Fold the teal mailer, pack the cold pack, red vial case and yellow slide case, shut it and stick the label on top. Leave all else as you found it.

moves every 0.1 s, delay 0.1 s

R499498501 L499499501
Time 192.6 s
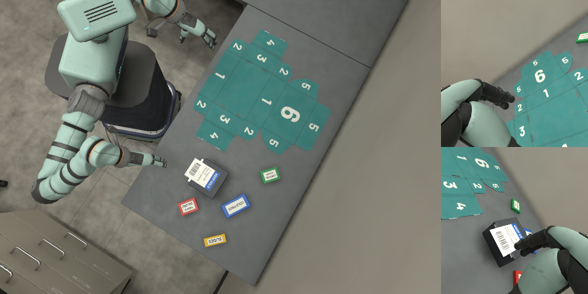C580 R436721282500600500599500483081t513490603i518589604m503590605e355713257 L478684368500600500402500517081t513510603i518411604m503410605e457658445

R498496501 L498495502e498497500
R498490502e497489501 L497489502e491487501
R497482502500500499500e495479501 L496482502500500499500e487477502
R496476502e494472501 L495476502e486471502
R497472502499500499500e495467501 L496472502499500499500e486470501
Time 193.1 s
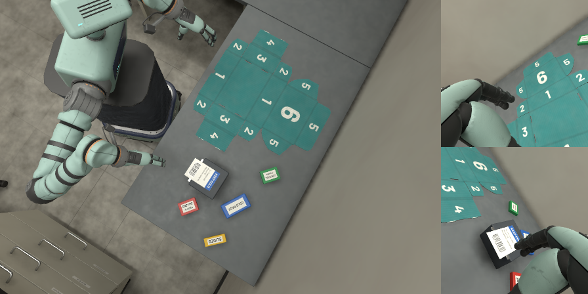C580 R435714282500600500599500483081t513490603i518589604m503590605e353705258 L477676368501600500402501517081t513510603i518411604m503410605e451649446

R498473501e497469500 L499474502e489474500
R500475501e498472500 L501477501e491476499
R501478501e497472500 L501478501e492477498
R500480501e496474501 L500481501e494479499
R499480501e497475501 L499481501e494480499
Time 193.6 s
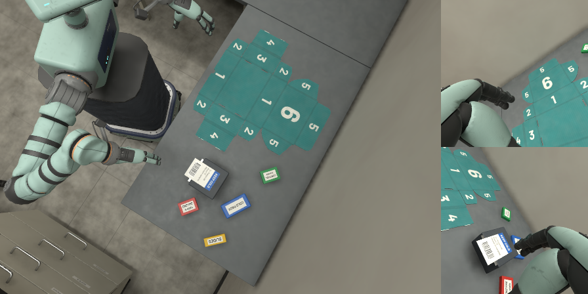C580 R435701282501600500599499483081t513490603i518589604m503590605e351689258 L477664368501600500402501517081t513510603i518411604m503410605e445635446

R499481502e497476500 L499481501e495480499
R499479501e497474500 L500480502e495479498
R500478501e497472501 L500479502e494478498
R500479501e498473501 L500480502e495480498
R500479501500500500500e499475500 L501480501500500500500e495481497
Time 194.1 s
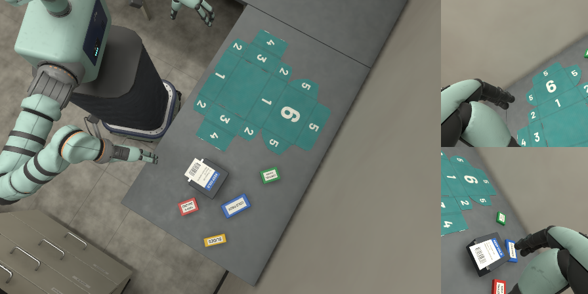C580 R435690282501600500599499483081t513490603i518589604m503590605e349675258 L477653368501600500402501517081t513510603i518411604m503410605e441623446

R500480502e500476500 L501481501e496481497
R500483501500500500500e499476500 L501483501e497481498
R500488501e498479500 L501488501500500501500e498484499
R500493501500500500500e500489500
R500498501e502498500 L500499502
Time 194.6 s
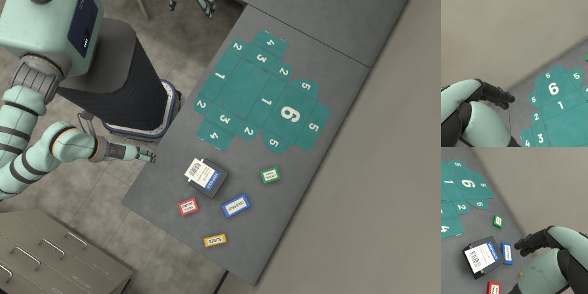C580 R435683282500600500599500483081t513490603i518589604m503590605e348664258 L477646368500600500402500518081t513510603i518411604m503410605e440614445

hold
R500497501500500500500 L500498501
hold
R498497502
R498498500500501500500
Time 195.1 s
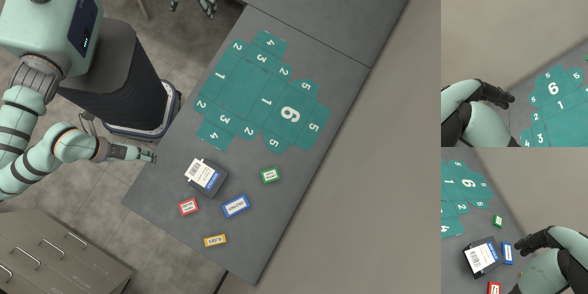C580 R436684282500600500599500483081t513490603i518589604m503590605e349665258 L478647368500600500402500517081t513510603i518411604m503410605e440614445

R498503493500503500500
R497511484501506500500e496519498
R496522476503509500500e495535497
R497533472504511500500e496545499 Le500500500
R499545474505512501500e502553502
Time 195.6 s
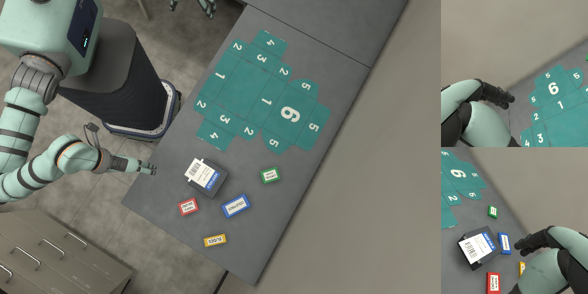C580 R435694271500600505595502470081t513490603i518589604m503590605e347678258 L478647368500600500402500517081t513510603i518411604m503410605e440614445

R505558485506511503500e509563505 L499498502
R515567502507507504500e523571512
R527571524507502505500e537573519
R539566550506497505500e550569528
R547556573504492504500e561563537
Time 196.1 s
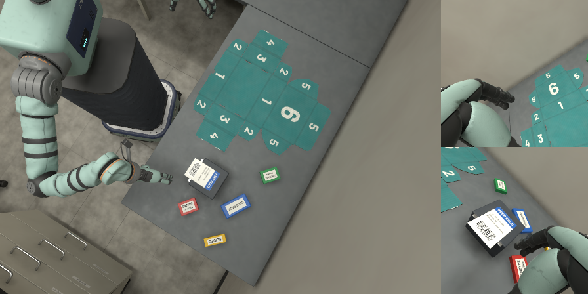C580 R449733282491598519592515464081t513490603i518589604m503590605e362715266 L478646368500600500402500517081t513510603i518411604m503410605e440614445

R550541592501486502500e568552545
R547523605498483499500e570539551
R539505608495482495500e567526554
R529493604493481493500e559515553
R518485592493483492500e549505548
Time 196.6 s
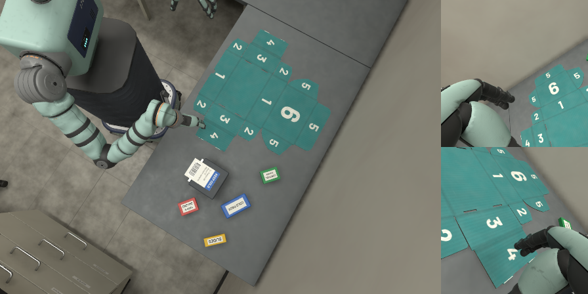C580 R470742332490599509599511492081t513490603i518589604m503590605e398734293 L478647368500600500402500517081t513510603i518411604m503410605e440614445

R509482575494486491500e537500540
R504484556496489493500e525498530
R501489533498493495500
R499494514
hold
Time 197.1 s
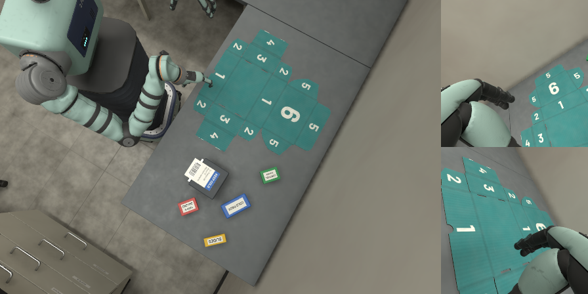C580 R473736357500600500600500508081t513490603i518589604m503590605e411733307 L478646368500600500402500517081t513510603i518411604m503410605e440614445

R499498500500500500500
hold
hold
L499500501500501500500
L500507501501503501500
R499499500 L502517501503507503500
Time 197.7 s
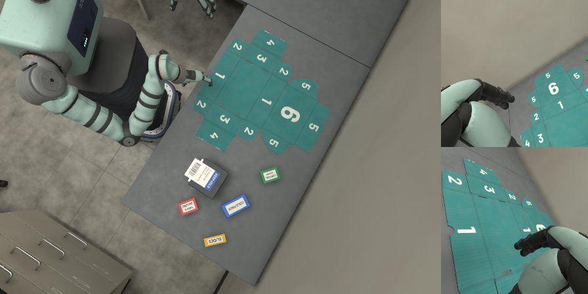C580 R473736357500600500600500508081t513490603i518589604m503590605e411733307 L478647368500600501402500519081t513510603i518411604m503410605e441615446

L505526501504512506500e521522503
L506535502505516507500e527531505
L506544503505519508500e529539508
L504550505504522508500e530546510
L503553507502524508500e529553514
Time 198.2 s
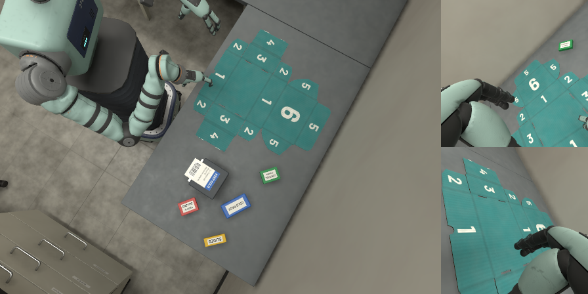C580 R473736357500600500600500508081t513490603i518589604m503590605e411733307 L481667369490599511412486545081t513510603i518411604m503410605e454632449

L501555510500526508500e526559518
L500557513498526507500e521565519
L499557516496526505500e515571522
L499555518494524504500e507571525
L498552521493522502500e498568528
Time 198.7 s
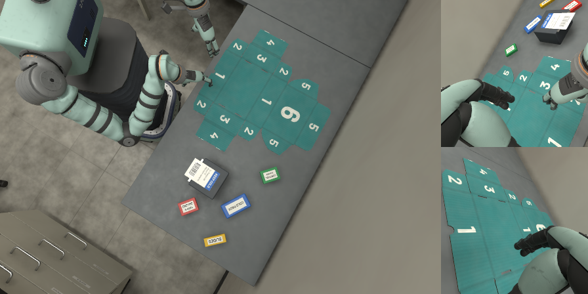C580 R473736357500600500600500508081t513490603i518589604m503590605e411733307 L482698376485598515445479581081t513510603i518411604m503410605e464668462

L497549523493520499500e491566527
L496545524493516497500e485561526
L496542525493513496500e480555526
L497537525494511496500e477547524
L496532523495508496500e477539520
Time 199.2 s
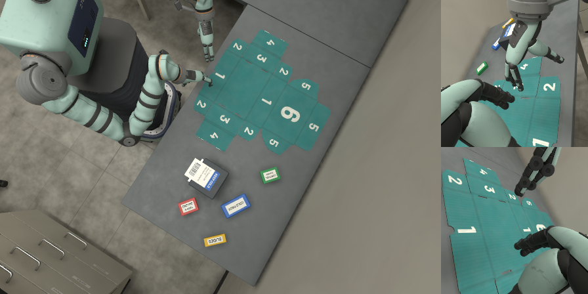C580 R473736357500600500600500508081t513490603i518589604m503590605e411733307 L481724388492600505474493596081t513510603i518411604m503410605e455699477

L496526520497506495500e478531516
L497519517498505495500e482523512
L497512512499503497500e487515509
L497507506
L499501502500501499500
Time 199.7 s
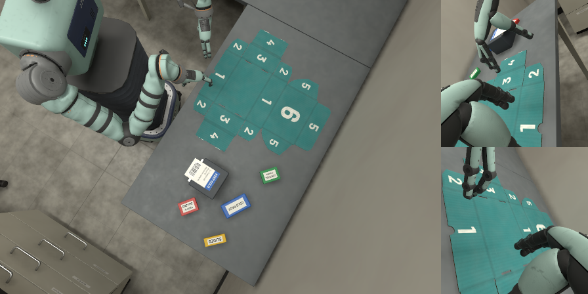C580 R473736357500600500600500508081t513490603i518589604m503590605e411733307 L480736398500600500483500599081t513510603i518411604m503410605e446710483

L499499500
L499499499500500500500
hold
L499498500
R499498500e495509515
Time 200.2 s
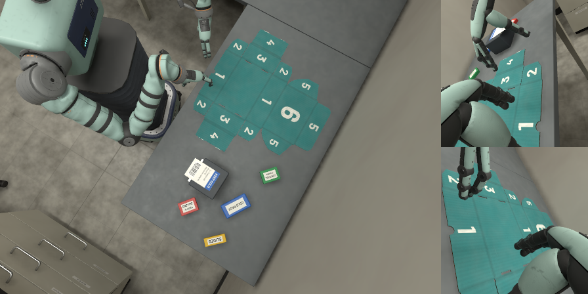C580 R473736357500600500600500508081t513490603i518589604m503590605e411733307 L480736398500600500483500599081t513510603i518411604m503410605e446710483

Re489518531
Re487519537
Re487516539
Re489512535
hold
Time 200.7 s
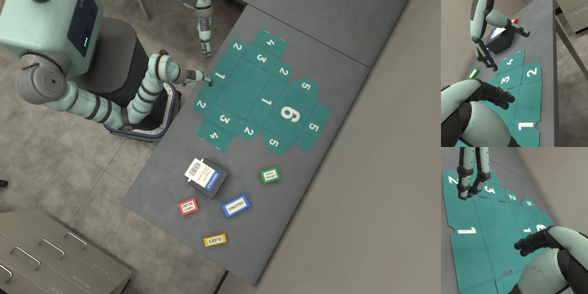C580 R473736357500600500600500508081t513490603i518589604m503590605e404742326 L480736398500600500483500599081t513510603i518411604m503410605e446710483

hold
hold
B504504495
B511512486
B520521475
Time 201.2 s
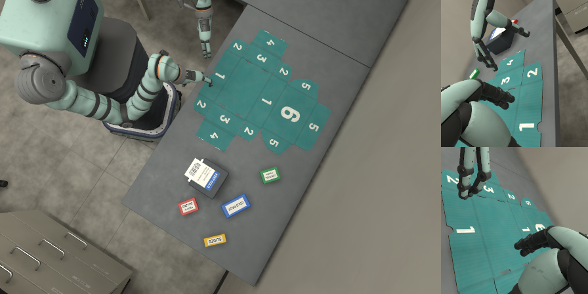C580 R474735356500600500600500506081t513490603i518589604m503590605e405742328 L482735397501600500485500599081t513510603i518411604m503410605e450710484

R503500503 L503501503 B529530465
B537537457
B541541451
B544543448
B543542449
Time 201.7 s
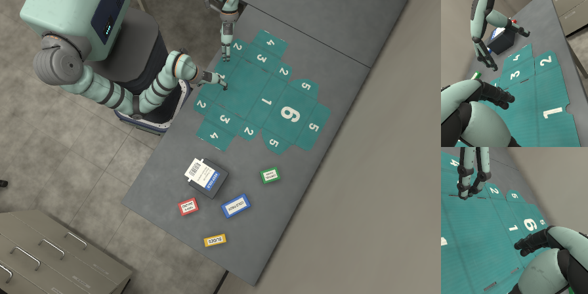C580 R491736354500600500599500490081t513490603i518589604m503590605e418742337 L506736393500600500502500600081t513510603i518411604m503410605e488710483

B540539451
B536535457
B530530465
B521522474
B511512485
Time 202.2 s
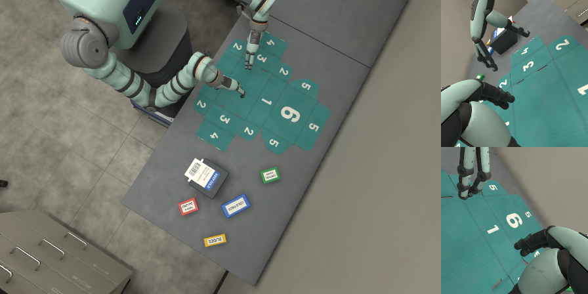C580 R506736349499600500597501475081t513490603i518589604m503590605e430742343 L526736385500600500517500599081t513510603i518411604m503410605e521710477

hold
hold
hold
hold
hold
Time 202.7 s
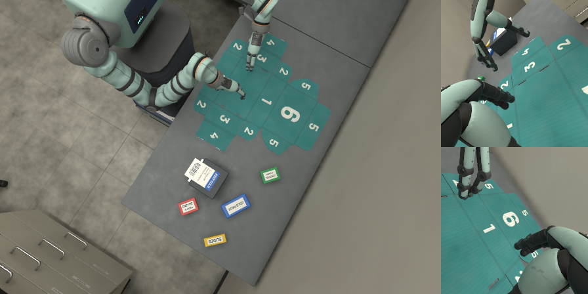C580 R505736349500600500597500474081t513490603i518589604m503590605e431742344 L526736384500600500518500598081t513510603i518411604m503410605e523710477

hold
hold
hold
hold
hold
